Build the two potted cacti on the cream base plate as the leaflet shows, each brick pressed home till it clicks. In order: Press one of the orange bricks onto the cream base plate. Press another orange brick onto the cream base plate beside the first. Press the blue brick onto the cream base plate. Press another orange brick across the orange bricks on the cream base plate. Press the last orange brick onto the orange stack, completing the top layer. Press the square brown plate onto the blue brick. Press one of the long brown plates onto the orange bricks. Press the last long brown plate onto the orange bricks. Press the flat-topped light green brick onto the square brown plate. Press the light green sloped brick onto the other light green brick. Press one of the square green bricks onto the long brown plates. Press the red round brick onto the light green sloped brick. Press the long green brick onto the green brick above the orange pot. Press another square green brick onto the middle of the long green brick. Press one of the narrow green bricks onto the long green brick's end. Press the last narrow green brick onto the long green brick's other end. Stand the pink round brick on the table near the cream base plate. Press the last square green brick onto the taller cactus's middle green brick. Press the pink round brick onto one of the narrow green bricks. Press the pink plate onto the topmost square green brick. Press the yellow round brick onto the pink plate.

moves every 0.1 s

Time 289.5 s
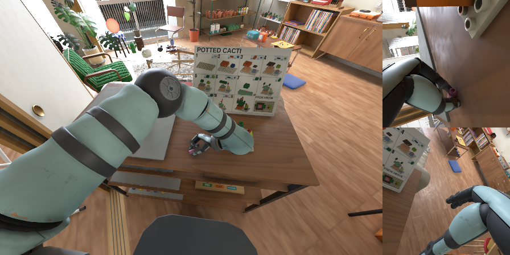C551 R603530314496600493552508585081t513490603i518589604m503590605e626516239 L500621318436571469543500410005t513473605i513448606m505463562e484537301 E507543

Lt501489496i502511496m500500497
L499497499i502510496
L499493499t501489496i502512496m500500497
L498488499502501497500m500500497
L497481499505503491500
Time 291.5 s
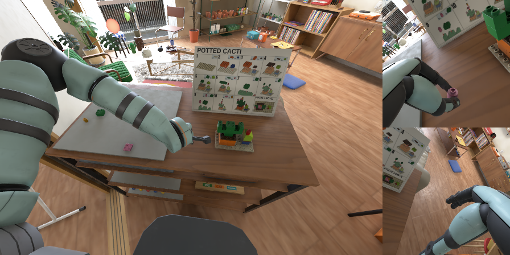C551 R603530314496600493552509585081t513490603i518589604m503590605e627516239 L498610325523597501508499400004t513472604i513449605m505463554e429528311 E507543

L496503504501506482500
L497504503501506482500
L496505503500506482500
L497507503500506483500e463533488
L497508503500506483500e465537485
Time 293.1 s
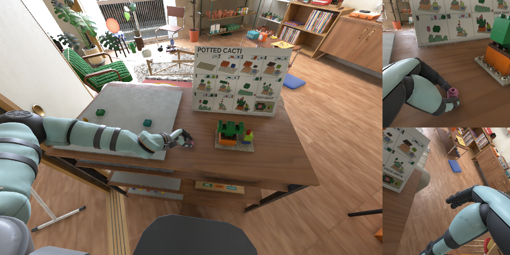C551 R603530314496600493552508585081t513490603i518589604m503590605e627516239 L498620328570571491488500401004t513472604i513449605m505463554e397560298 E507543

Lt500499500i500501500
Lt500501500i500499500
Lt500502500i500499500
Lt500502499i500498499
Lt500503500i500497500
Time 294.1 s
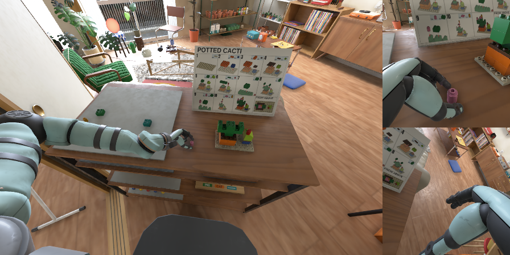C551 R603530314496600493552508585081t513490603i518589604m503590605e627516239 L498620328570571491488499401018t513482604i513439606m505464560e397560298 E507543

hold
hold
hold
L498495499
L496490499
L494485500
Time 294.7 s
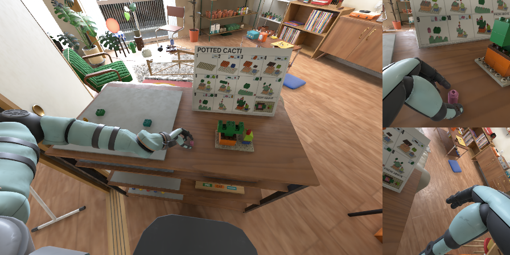C551 R603530314496600493552508585081t513490603i518589604m503590605e627516239 L497618327570571491489499401019t513482604i512439606m505463562e397558298 E507543

L492482501
L491480500
L492480500
L495487499
hold
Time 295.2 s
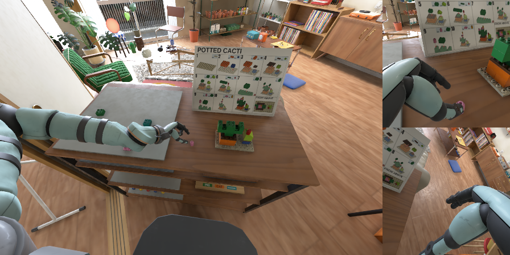C551 R603530314496600493552508585081t513490603i518589604m503590605e627516239 L493609328570571492489500401019t513483604i512439606m505463562e393551296 E507543

L500498499
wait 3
Lt500501500i500498500m500500501
Lt500507501i501492501m499499510
Lt500517501i503483501m498489528
Lt500524500i506478500m499464540
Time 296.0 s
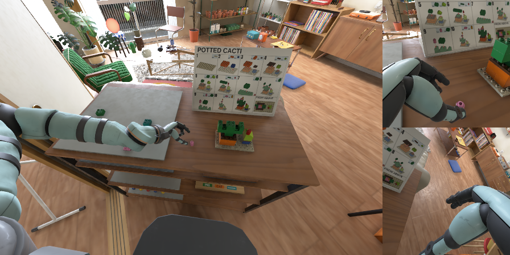C551 R603530314496600493552508585081t513490603i518589604m503590605e627516239 L493609328570571491488499401036t512492606i514427607m504460581e393550296 E507543

Lt500522498i505483498m500454533
Li505488498m502458516
Lm502475502
Lm501488499
hold
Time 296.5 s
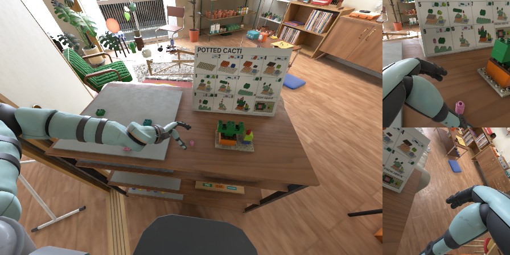C551 R603530314496600493552508585081t513490603i518589604m503590605e627516239 L493609328570571491488499401081t512510603i520411604m505411605e393550296 E507543

L499493499t500495501i500508501m500507500
L499484499t500490501i500514501m500513500
L494478501500500501500t500487501i500514500m500513500
L484477506501499504500t500493501i500501500m500501500e495468494
L471483511501498507500t500493500i500501500m500502500e491468488
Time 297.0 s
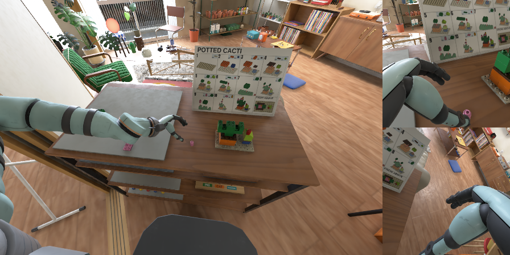C551 R603530314496600493552508585081t513490603i518589604m503590605e627516239 L488601330567574493490500401064t512499605i520423605m505422605e391541294 E507543

L459492515500498508500t500499500i500502500m500503500e487474482
L453497518501498509500t500497500i500504500m500505500e486476481
L451499519501498510500t500501500i500499500m500501500
L450500520501498510500t500495500i500501500m500502500
L451501520501498510500t500500499m500502500
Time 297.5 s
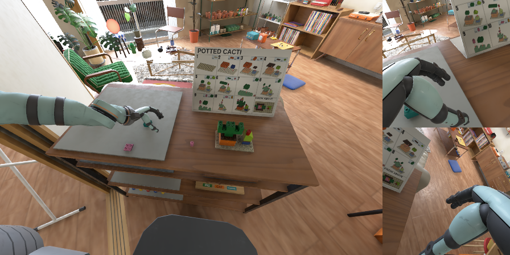C551 R603530314496600493553508585081t513490603i518589604m503590605e627516239 L462601341554584496493500400057t513495605i520425605m505425605e384529283 E507543

L451500520500498510500t500499500i500501500m500501500
L451500519500498510500t500495500i500504500m500504500
L451500519501497510500t500499500i500501500m500501500e499489492
L451500520501497511500e497497493
L451500520500498511500e495503494
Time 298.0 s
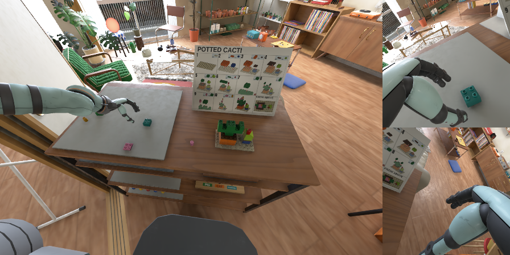C551 R603529314496600493552508585081t513490603i518589604m503590605e627516239 L434601352538593499498500400053t513493605i520428605m505428605e382522277 E507543

L451499519500498510500e494507495
L451500519500498510500e495510498
L450501519500498510500e498508501
L451500520501498510500e501505504
L452500520501498511500e503506508
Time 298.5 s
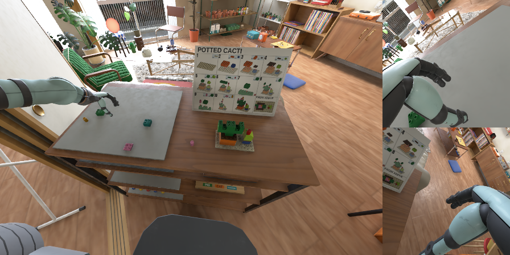C551 R603529314496600493552508585081t513490603i518589604m503590605e627516239 L406602364520598500502500400054t512494604i520428605m505428605e380526276 E507543

L452500520500498510500e504507509
L453500519500498510500
L457502517500498510500
L463505515500498508500
L473509511501498507500
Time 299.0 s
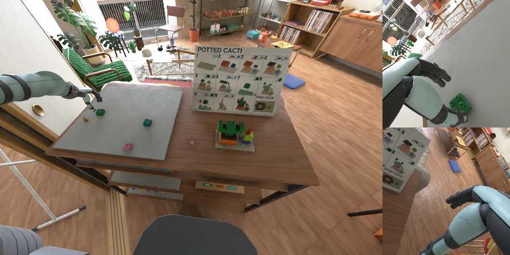C551 R603529314496600493552508585081t513490603i518589604m503590605e627516239 L382605373505600500505499400054t512494604i520428605m505428605e382532281 E507543

L485514506501499506500
L493512503
L498504501500500502500
L500499499
hold
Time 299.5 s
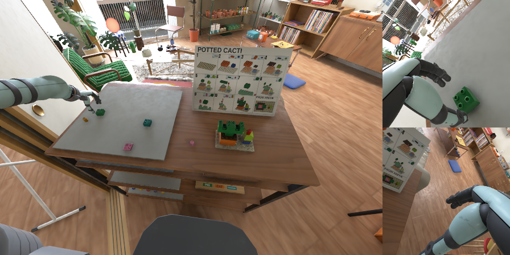C551 R603529314496600493552508585081t513490603i518589604m503590605e627516239 L379609374500600500506500400054t512494604i520428605m505428605e384535284 E507543

hold
hold
hold
L502498499
hold
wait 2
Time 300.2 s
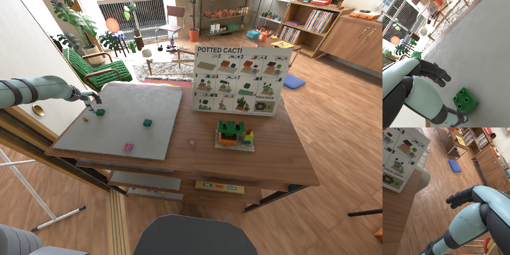C551 R603529314496600493552508585081t513490603i518589604m503590605e627516239 L379609375500600500506500400054t512494604i520428605m505428605e384535284 E507543

L501506499500499500500t500495500i500505500m500505500
L501514498
L501515498t500495500m500505500
L500512499t500495500i500505500m500505500
L500507499t500496500i500505500m500505500
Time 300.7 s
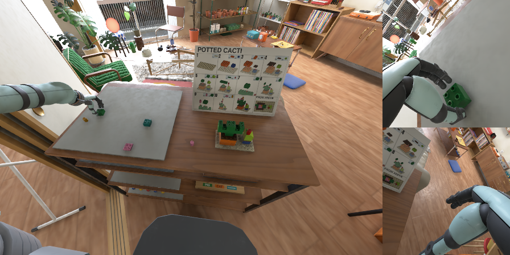C551 R603529314496600493552508585081t513490603i518589604m503590605e627516239 L379615374500600500507500400043t513489604i520433605m505433605e384538286 E507543

L500503499t500496500i500505500m500505500
L501500499t500496500i500505500m500505500
Lt500496500i500505500m500505500
Lt500496500i500505500m500505500
Lt500496500i500505500m500505500
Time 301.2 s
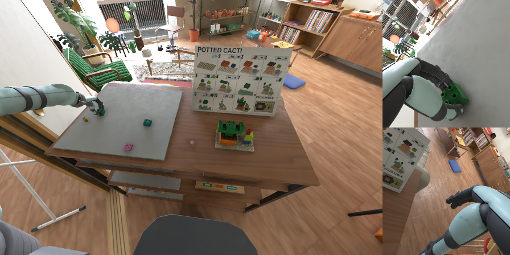C551 R603529314496600493552508585081t513490603i518589604m503590605e627516239 L379617375500600500507500400030t513483605i520441606m505441605e385539286 E507543

Lt500501500i500506500m500502500
L500496498t500495499i500503499m500502499
L500488498t501484497i499506498m500506498
L501478499t502474493i499509497m500509496e501487499
L503471498t503475492i499510497m500510496e500484496
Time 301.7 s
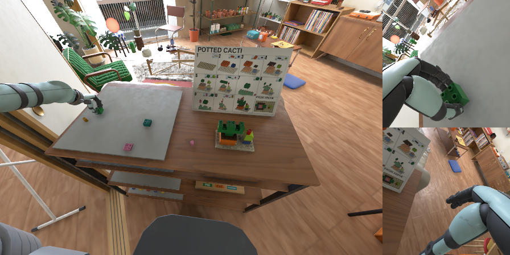C551 R603529314496600493552508585081t513490603i518589604m503590605e627516239 L379612374500600500507500400027t513482605i520443605m505442605e384535285 E507543

L507468497t503475492i498513497m499512496e499484494
L518466494500501500500i498513496
L530467491500502500500
L542475488500502500500
L550485486500502500500
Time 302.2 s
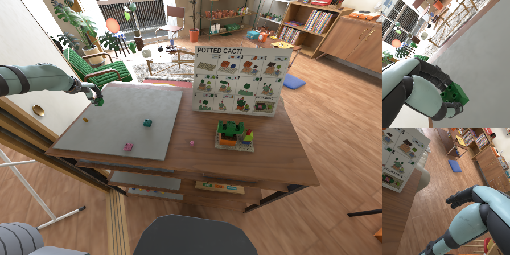C551 R603530314496600493552508585081t513490603i518589604m503590605e627516239 L392597371500600501505501400026t513481604i520443605m505443605e383525280 E507543

L552490485500502500500
L553493485499502500500
L553494485499502499500e510490508
L553494485500502499500e512490510
L553494485500502500500e514490512
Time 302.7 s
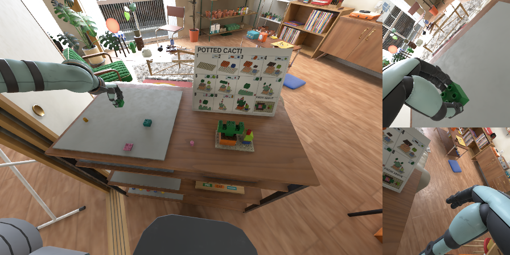C551 R603530314496600493552508585081t513490603i518589604m503590605e627516239 L421593364500600501501501400026t513481604i520443605m505443605e387519281 E507543

L552493485499502500500
L552493485499502499500
L552494485500502499500
L552494485500502499500
L551494485500502500500e530488519
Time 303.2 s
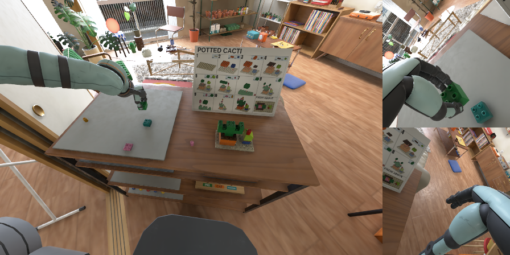C551 R603530314496600493552508585081t513490603i518589604m503590605e627516239 L453590355500600500498500400026t513481604i520443605m505443605e400512292 E507543

L551494485500502500500
L552494485500502500500
L552494486500502499500
L551494486500503499500
L551494485
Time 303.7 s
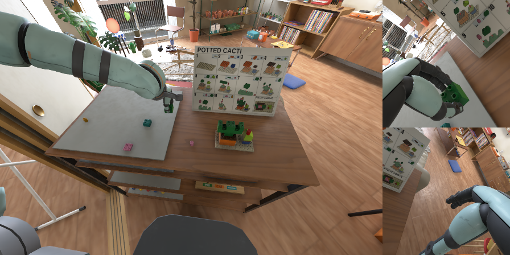C551 R603530314496600493552508585081t513490603i518589604m503590605e627516239 L479588349500600501494501400026t513481604i520443605m505443605e416509299 E507543

L551493485500502500500e546491510
L551493485500502500500
L551493485500502499500t501475492m500512495
L551494485500502499500
L550494485500502499500
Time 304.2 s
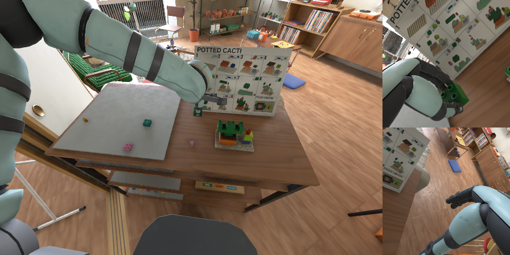C551 R603530314496600493552508585081t513490603i518589604m503590605e627516239 L508585341500600500491500400026t512481604i520443605m505443605e441505303 E507543

L549494486500502499500
L548494487500502499500
L542496488500502500500
L534500489
L524506492501501499500
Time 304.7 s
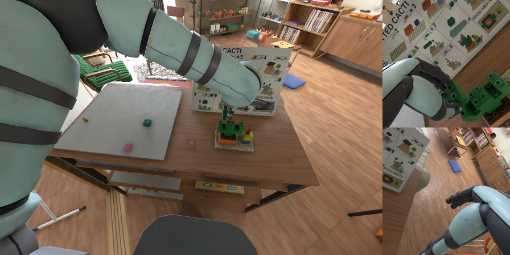C551 R603530314496600493552508585081t513490603i518589604m503590605e626516239 L533584334499600499488499401026t512481604i520443605m505443605e463507301 E507543

L513511495
L505510498500501499500
L500506499
L498503499
L498501499
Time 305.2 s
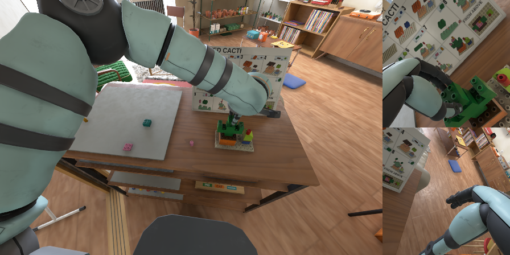C551 R603530314496600493552508585081t513490603i518589604m503590605e626516239 L537589333500600499487499401026t512481604i520443605m505443605e467511302 E507543

L499500499501500500500
hold
L499499499
hold
hold
Lt503475492
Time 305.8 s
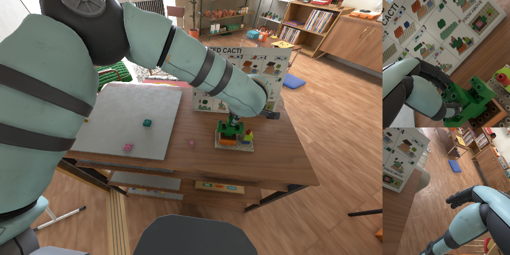C551 R603530314496600493552509585081t513490603i518589604m503590605e626516239 L537589333500600500487500401026t512481604i520443605m505443605e467511302 E507543

hold
hold
L498498499
L497498499
hold
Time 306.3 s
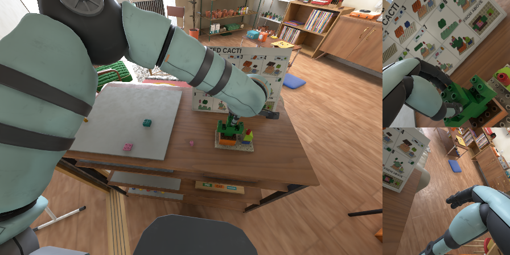C551 R603530314496600493552508585081t513490603i518589604m503590605e626516239 L537589333500600500487500401026t512481604i520443605m505443605e467511302 E507543

hold
hold
L499501499500500499500
L498503499499500498500
L499502499
L500501499500500499500
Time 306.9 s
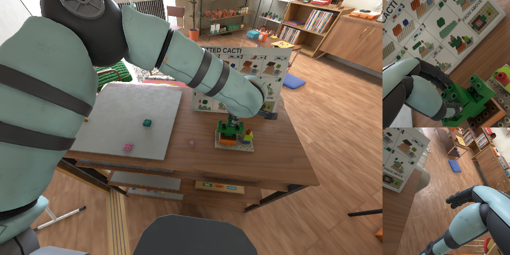C551 R603530314496600493552508585081t513490603i518589604m503590605e626516239 L537591333502600499487500401026t512481604i520443605m505443605e466512302 E507543

L499500500
L498499500
L497499500
L497499499
L498499498
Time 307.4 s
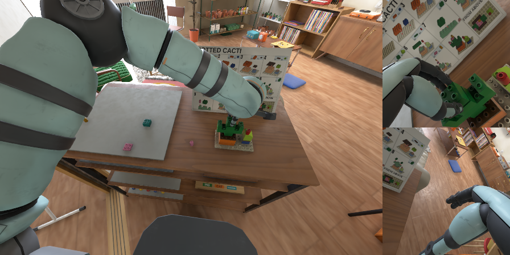C551 R603530314496600493552509585081t513490603i518589604m503590605e626516239 L536591334502600500487500401026t513481604i520443605m505443605e466512303 E507543

L499500497
L501503498501500501500
L501506499501500503500
L500507499
L500507499
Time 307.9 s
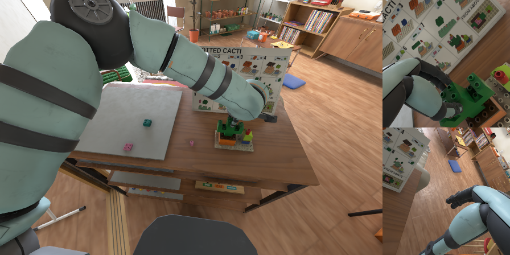C551 R603530314496600493552508585081t513490603i518589604m503590605e627516239 L537592334499600501487501401026t512481604i520443605m505443605e468513303 E507543

hold
hold
L499502499
L499500499
L499499499
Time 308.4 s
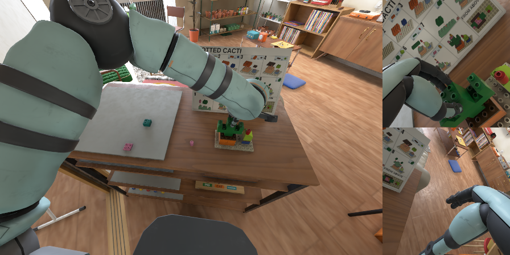C551 R603530314496600493552509585081t513490603i518589604m503590605e627516239 L537592334499600500487500401026t512481604i520443605m505443605e468513302 E507543

hold
L499500499
hold
Lt503481495i499509498m500509497
L499499499t501493499i500503499m500503499
Lt500501500i500499500m500499500
Lt500501500i500499500m500499500
Lt500502500i500498500m500498500
L499498499t500502500i500498500m500498500
L499496499t500505500i500494500m500494500
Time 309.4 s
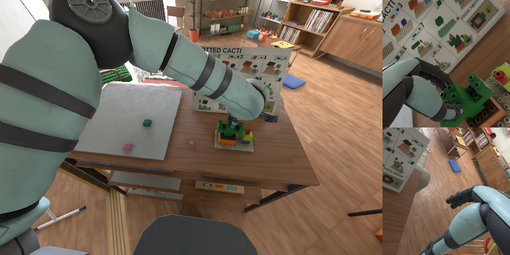C551 R603530314496600493552508585081t513490603i518589604m503590605e626516239 L537592333499600500487500401031t512484605i520440605m506440605e468513302 E507543

L499488499t500503500i500495500m500495500
L497481499e498490496
L487483497500499500500
L477490495500498500500t500499500
L467504495500497500500
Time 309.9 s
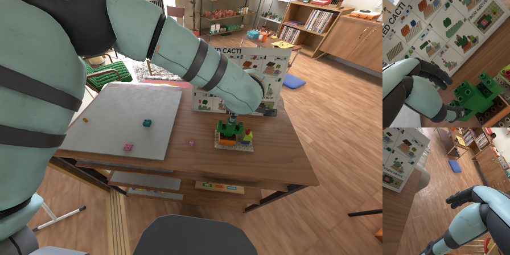C551 R603530314496600493552508585081t513490603i518589604m503590605e626516239 L532586332500600501488501401039t512487605i520435605m506435605e463507301 E507543

L460517494500497500500
L457523493500497500500
L457525493499496500500
L459524493499496500500
L461523493500497501500
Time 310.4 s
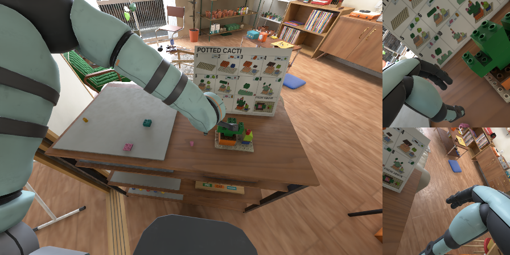C551 R603530314496600493552509585081t513490603i518589604m503590605e627516239 L510598329500600500494500400038t512486605i520435605m506435605e450508304 E507543

L468522494500497501500
L475522495
L484520497500498500500
L491516498
L496509498
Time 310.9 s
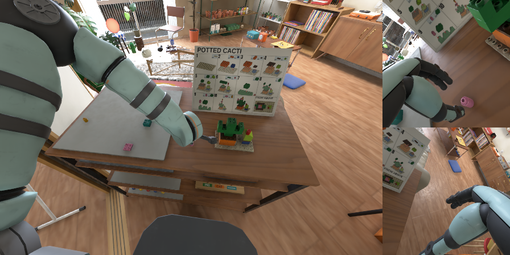C551 R603530314496600493552509585081t513490603i518589604m503590605e627516239 L498611327500600500498500400038t512486605i520435605m506435605e445515308 E507543

hold
hold
hold
L500506499t500495500i500505500m500505500
L501514499t501493499i500503499m500503499
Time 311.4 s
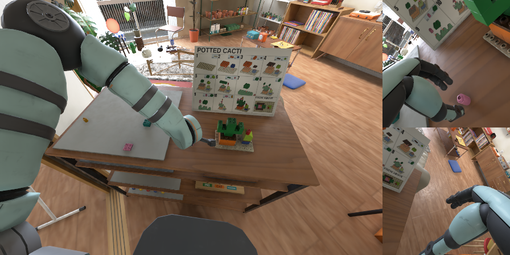C551 R603530314496600493552508585081t513490603i518589604m503590605e627516239 L499613327500600500498500400034t512484605i520437605m506437605e445516309 E507543

L500515499t500498500i500502500m500502500
L499512499t500497500i500501500m500501500
L499508499t501489498i499506500m500505499
L499504499t500499500i500500501m500501500
Lt501491498i500504499m500505499
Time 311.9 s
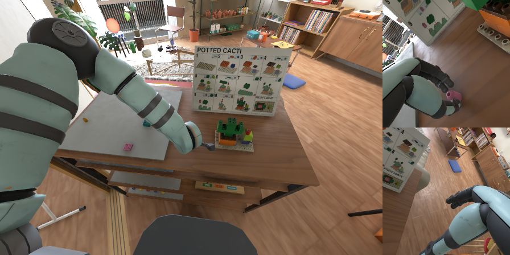C551 R603530314496600493552508585081t513490603i518589604m503590605e627516239 L499619327500600500498500400023t513477604i520441605m506441604e447521310 E507543

L499499499t499505501i501498500m500499501
hold
hold
Lt500499500i500502500m500502500
L499499498t500495500i500504500m500505500
Li500505500
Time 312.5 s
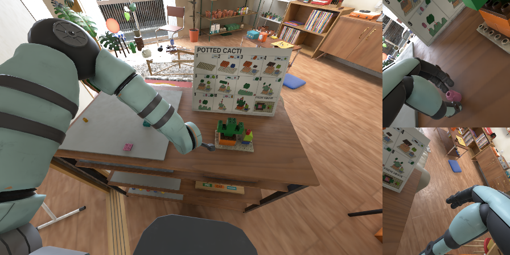C551 R603530314496600493552509585081t513490603i518589604m503590605e627516239 L499619327500600500498500400023t513478604i520442605m506443605e447522310 E507543

Lt500496500i500504500m500505500
Lt500496500i500504500m500505500
Lt500496500i500505500m500505500
Lt500496500m500505500
L499498499t500499500i500505500m500501500
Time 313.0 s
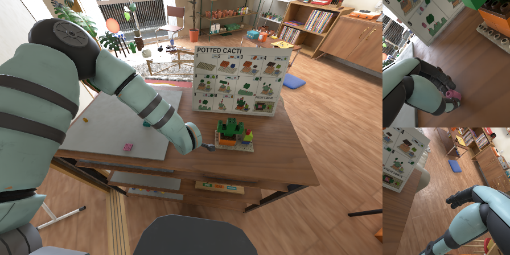C551 R603530314496600493552508585081t513490603i518589604m503590605e627516239 L499619327500600500498500400012t513473605i520449605m506449606e447522310 E507543

Lt500501500i500505500
L499497499i500505500
L499488499t500495499i499501500m500503499e500489496
L499478499t501489497i499501499m500505498
L500474499t501490498i499500499m500504499
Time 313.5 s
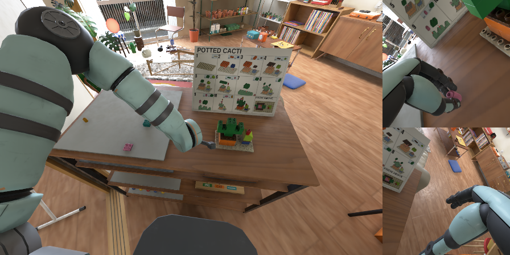C551 R603530314496600493552509585081t513490603i518589604m503590605e627516239 L499614327500600501498501400010t513473605i520451606m506450605e447517309 E507543

L502472499499501500500i499502499
L507467501499503500500t501492498i499504499
L513462503500503500500m499505498
L522462504500503500500
L529465505500503500500
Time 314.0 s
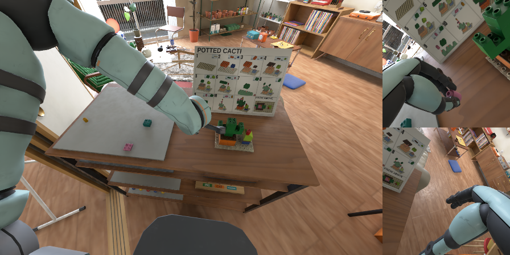C551 R603530314496600493552508585081t513490603i518589604m503590605e627516239 L506596328500600500494500400009t513472605i520450606m505450606e446505303 E507543

L533469506500503500500
L534473506500503500500i499504498
L531479505501503499500t500491497m500505498
L526485505501503499500t500490497i499505498m500506498
L519496504t500489496m500506497
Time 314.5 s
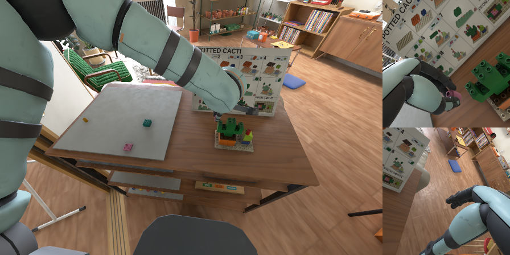C551 R603530314496600493552508585081t513490603i518589604m503590605e626516239 L523583332500600500488500401009t513472605i520450605m505450606e455502300 E507543

L511506502500502500500
L505509500
L500507499
L498506499
L499506499
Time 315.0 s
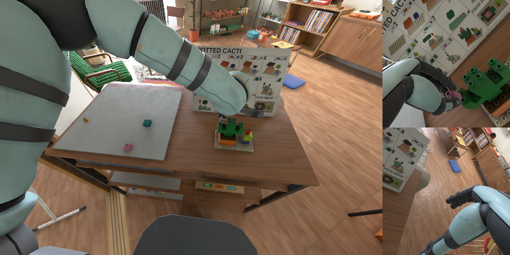C551 R603530314496600493552508585081t513490603i518589604m503590605e626516239 L526588333499600500486500401008t513471604i520450605m505450605e459506302 E507543

L499504499
L499502499
hold
hold
L498499499
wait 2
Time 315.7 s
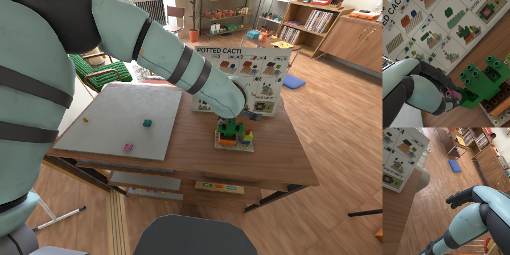C551 R603530314496600493552508585081t513490603i518589604m503590605e627516239 L526590333500600500487500401008t513471604i520450605m505450605e459507302 E507543

hold
L499500498503500500500
L500501497505500501500
L500501497504500501500
L499501498
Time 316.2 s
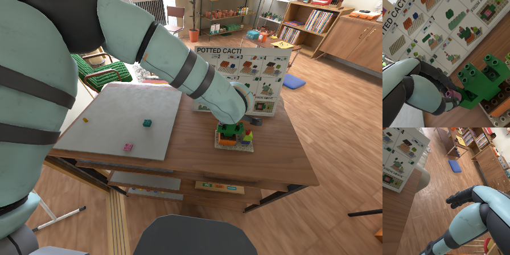C551 R603530314496600493552508585081t513490603i518589604m503590605e626516239 L527591332498600505486505401008t513471604i520450605m505450605e461507301 E507543

L498501500
L497500500
L498499499
L500499498
hold
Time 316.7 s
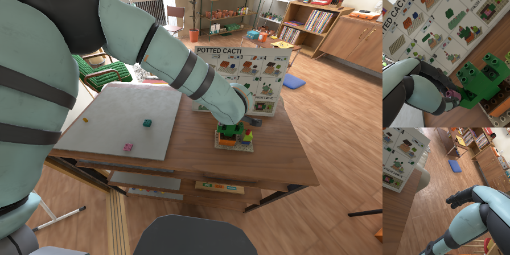C551 R603530314496600493552508585081t513490603i518589604m503590605e627516239 L527591332498600505486505401008t513471604i520451605m505450605e462507301 E507543

L500499499
L500499500t499493498i499503499m500504498
L499499501
L498500500
L498502499t500493498i500503499
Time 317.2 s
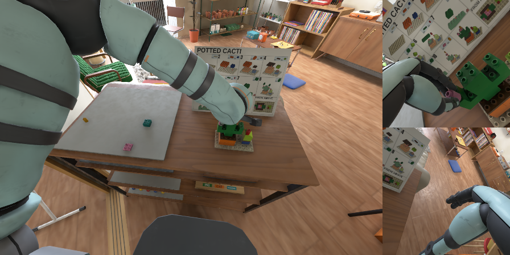C551 R603530314496600493552508585081t513490603i518589604m503590605e626516239 L527591333499600505486505401009t512472604i520451605m505450605e462507302 E507543

L498502498
L499502499t500491498i500504499m500505499
L499501499t501490497m500506498
hold
L499499499t501490497
hold
